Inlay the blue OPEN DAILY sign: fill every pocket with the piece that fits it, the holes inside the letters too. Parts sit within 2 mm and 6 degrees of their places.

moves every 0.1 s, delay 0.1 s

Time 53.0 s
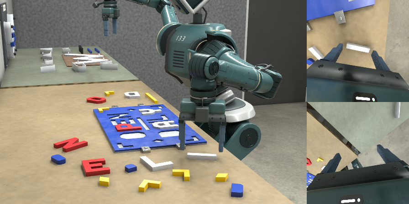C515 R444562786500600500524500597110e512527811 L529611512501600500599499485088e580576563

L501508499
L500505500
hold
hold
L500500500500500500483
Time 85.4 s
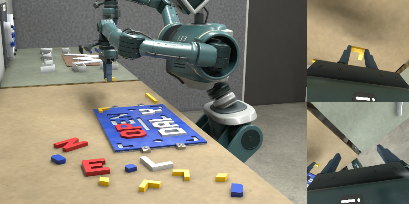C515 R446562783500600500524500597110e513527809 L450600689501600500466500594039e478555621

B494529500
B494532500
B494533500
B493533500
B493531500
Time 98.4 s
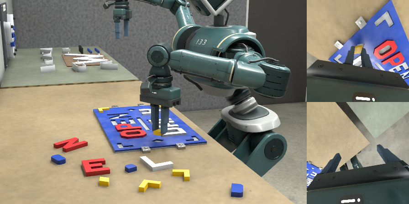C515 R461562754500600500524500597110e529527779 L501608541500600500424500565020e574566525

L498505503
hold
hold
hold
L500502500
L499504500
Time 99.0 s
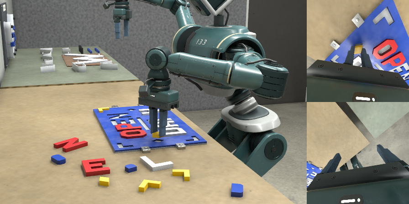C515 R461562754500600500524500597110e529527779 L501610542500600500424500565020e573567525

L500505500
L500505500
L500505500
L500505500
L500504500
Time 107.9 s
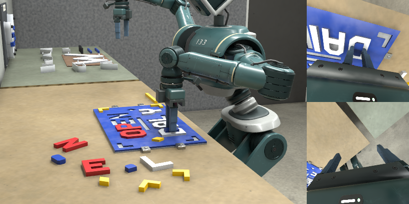C515 R461562754500600500524500597110e529527779 L511612559500600500526500403024e577568525

hold
hold
L500500500500500500510
L500500500500500500507
hold
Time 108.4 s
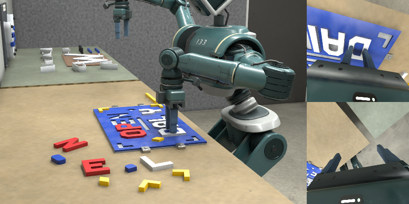C515 R461562754500600500524500597110e529527779 L510613559500600500526500403033e578568525

hold
L500499500
L500494500
L500489499
L501486492
L501485483500502499521
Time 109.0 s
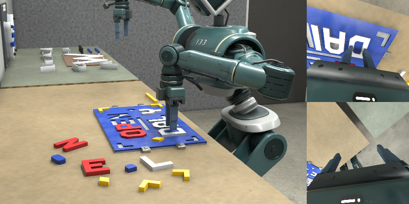C515 R461562754500600500524500597110e529527779 L511610558500600500526500403031e577568525

L502488473500503499500
L502491464500504500500
L503494455500505500500
L503497449500506500500
L503499447500507500500
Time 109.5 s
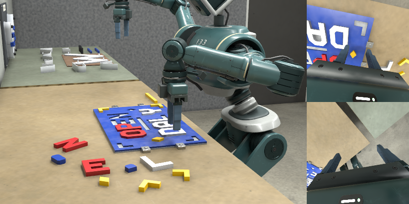C515 R461562754500600500524500597110e529527779 L512604539500600500519500402052e584566526

L503500447499507500500
L503500448499506500500
L504500448499506500500
L503501448499506500500
L503503448499506500500
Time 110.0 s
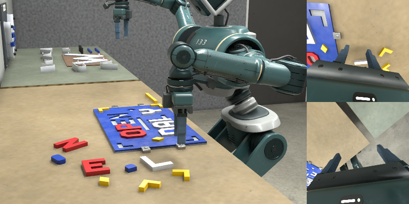C515 R461562754500600500524500597110e529527779 L514604510500600500507500400052e586565527

L502505450500506500500
L502507455500506500500
L501510465499505500500
L500511474498503500500e490500499
L500510483499502500500
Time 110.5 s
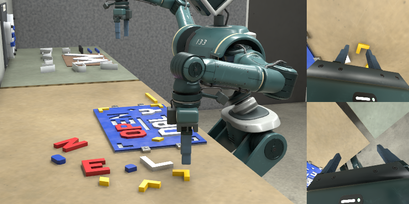C515 R461562754500600500524500597110e529527779 L516608486501600500497500400052e579567526

L500508491
L500505497
L499501499
hold
hold
hold
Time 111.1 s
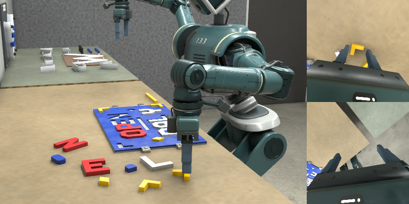C515 R461562754500600500524500597110e529526779 L516611482501600500495500400052e577567525

hold
hold
L499500501
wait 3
L501504500
L501509500
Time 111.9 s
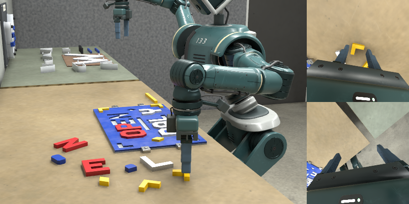C515 R461562754500600500524500597110e529526779 L516611483501600500495500400052e577567525

L500510500
L500508500
L500505500
L500503500
hold
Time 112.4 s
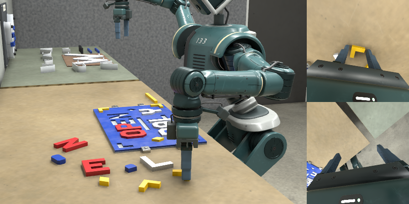C515 R461562754500600500524500597110e529526779 L516615483501600500495500400052e577568525

hold
L500500500500500500483
hold
hold
hold
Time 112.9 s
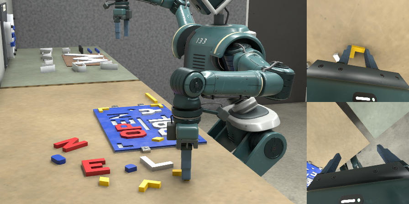C515 R461562754500600500524500597110e529526779 L516615483501600500495500400039e577568525

hold
L500500500500500500494
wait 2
L500495500
L501488501500501500500
L502481507500505500500
L503476515500509500500
L504478526500515500500
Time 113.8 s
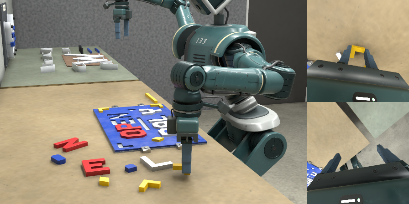C515 R461562754500600500524500597110e529526779 L516610484501600500492500400039e578567526

L505484535500521500500
L507491542500525500500
L508495547501528500500
L508498549501529499500
L508500550501530499500
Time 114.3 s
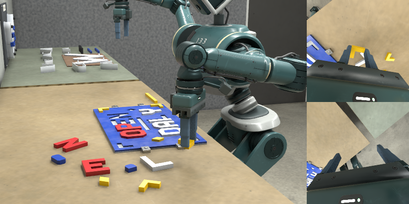C515 R461562754500600500524500597110e529526779 L519602504500600499453499412039e589563528

L508502550501530500500
L508504549501529500500
L507507547501528500500
L506509542501525500500
L505512534501520500500
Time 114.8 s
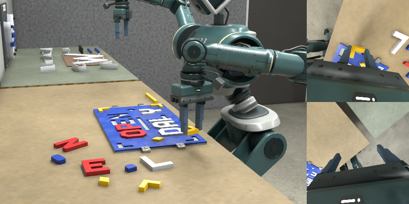C515 R461562754500600500524500597110e529526779 L523604531500600499413500450039e598559531

L504513525501515500500e502502501
L503511516501510500500
L501508508500505500500
L500505503
L500502501
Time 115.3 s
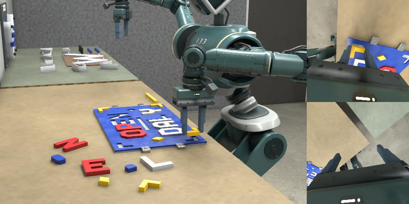C515 R461562754500600500524500597110e529526779 L525609543500600500404500474039e600559532

hold
hold
L500502500
L500504500
L500505500
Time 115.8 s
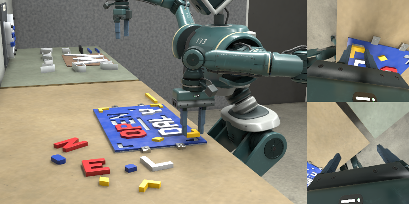C515 R461562754500600500524500597110e529526779 L525611543500600500404500474039e600559532

L500505500
L500505500
L500505500
L500505500
L500505500
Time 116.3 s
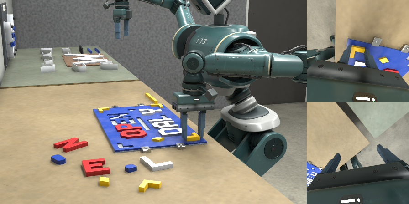C515 R461562754500600500524500597110e529526779 L525613543500600500404500474039e600559532

hold
hold
hold
L500501501501500500510
L500501501501500500507
hold
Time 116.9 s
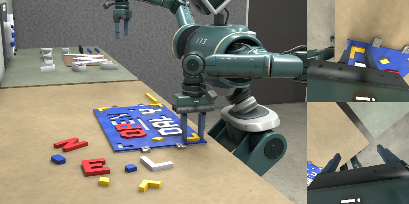C515 R461562754500600500524500597110e529526779 L525614543500600500404500474041e600559532

hold
L500496500
L500491500
L497486496
L492483491500499500500
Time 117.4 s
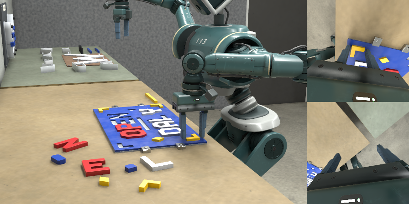C515 R461562754500600500524500597110e529526779 L525612543500600501404500474046e600559532

L486483484500497500491
L479487476500495500500
L472491468500493500500
L468495463499493500500
L466498461499492500500
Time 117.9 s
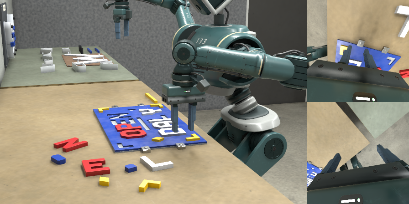C515 R461562754500600500524500597110e529526779 L516605532500600501406500467037e590563528

L465500460500492500500
L464501459500492500500e459509496
L464501459499492500500
L466503461498492500500
L468506463499492500500
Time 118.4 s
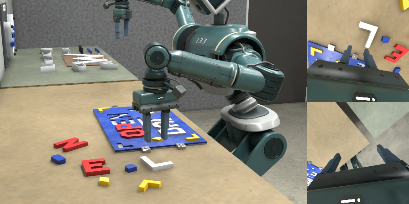C515 R461562754500600500524500597110e529526779 L497604510501600501412501453037e568569525

L473508468499494501500
L479510475498495501500
L485510483
L491509490499498500500
L496506494
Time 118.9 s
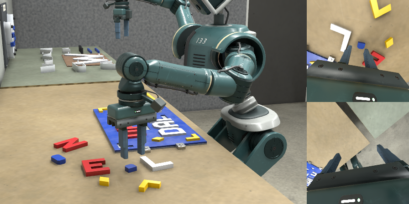C515 R461562754500600500524500597110e529526779 L484609495501600501418501443037e549570528

hold
hold
hold
L500505500
L500509499
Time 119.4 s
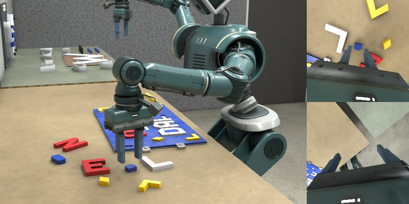C515 R461562754500600500524500597110e529526779 L483611493501600500418501443037e547570528

L500510499500499500500
L500508500
L500505500
L500503500
hold
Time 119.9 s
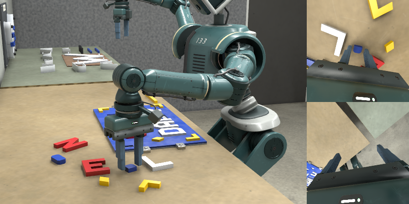C515 R461562754500600500524500597110e529526779 L483615493501600500419501442037e548572528

hold
L500500500500500501483
hold
L500500500500500500500
hold
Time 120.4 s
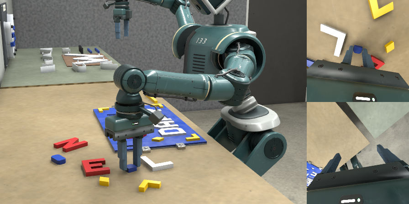C515 R461562754500600500524500597110e529526779 L483615493500600500419500442025e549572528

hold
hold
L500500500500500500494
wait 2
L500494500
L500488501
L502481507500497500500
L504477516500493500500
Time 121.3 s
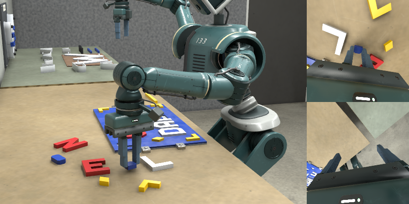C515 R461562754500600500524500597110e529526779 L483613493500600500419500442024e548571528

L507478525500489500500
L510484534500486499500
L511491542501482499500
L512495547501480500500
L513499549501479500500
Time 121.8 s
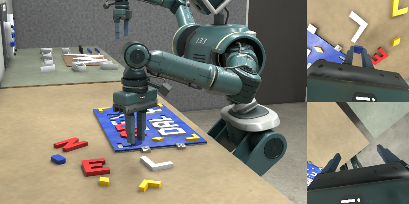C515 R461562754500600500524500597110e529526779 L487603509500600499434500425024e556570526

L513500549501479500500
L512501549501479500500
L512501549501479500500
L512501550501479500500
L513501549501479500500
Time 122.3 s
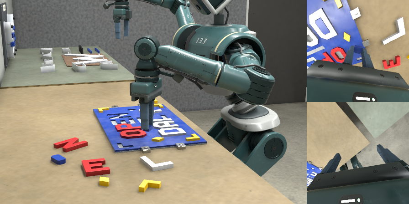C515 R461562754500600500524500597110e529526779 L493602536500600499469499405024e564571525

L512502549501478500500
L512503549501479500500
L511506547501480500500
L510508542501482500500
L508510534501486499500e487501502
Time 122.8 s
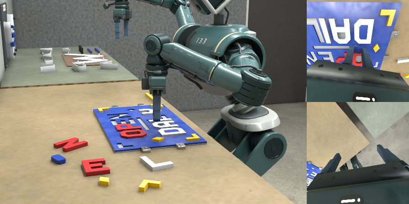C515 R461562754500600500524500597110e529526779 L500604563499600499508499400024e561572526

L506512525500489499500e490502501
L504510515500493500500
L502508508500496500500
L501504504
L500501501
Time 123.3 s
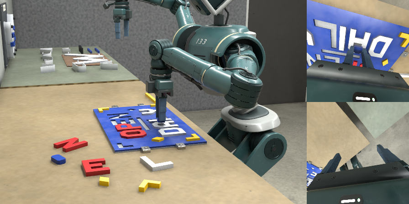C515 R461562754500600500524500597110e529526779 L503609575500600499526499404024e556574526

hold
hold
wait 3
L501501500501500500500
L501503501
L500504501
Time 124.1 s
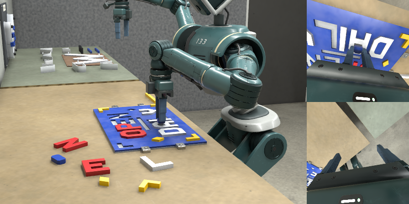C515 R461562754500600500524500597110e529526779 L503609575500600499526499404024e557574526

L500505500
L500505500
L500505500
L500505500
hold
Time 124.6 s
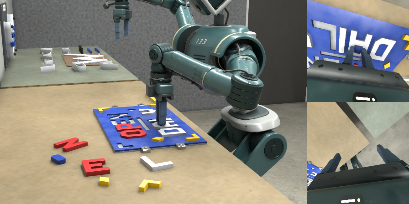C515 R461562754500600500524500597110e529526779 L503612575500600500526500404024e557575526

L500501500
hold
hold
L500500500500500500510
L500500500500500500507
hold
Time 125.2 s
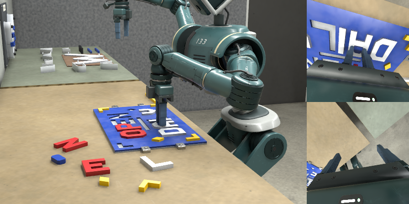C515 R461562754500600500524500597110e529526779 L503613575500600500526500404029e558575526

hold
L500499500
L500494500
L500489501
L500486507500503500500
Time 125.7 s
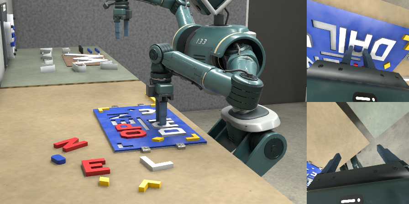C515 R461562754500600500524500597110e529526779 L503611575500600500526500404031e557575526

L499486516500508500494e483495503
L498488526500513500500e475490505
L497491535500516500500e467486508
L497495543500520500500e460483513
L497497549500523500500e454483518
